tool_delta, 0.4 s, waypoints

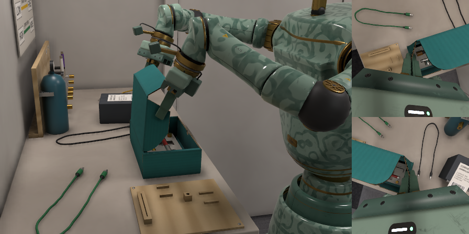R -87 305 1120, -35 89 -28, -68 -4 73, 2. L -26 306 862, -43 90 9, 28 4 96, 2. Base. Camera 483, 1 34 94, 100 -2 0

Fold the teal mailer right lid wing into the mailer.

R472463509468534555498 L473536508532535445499 B500500500
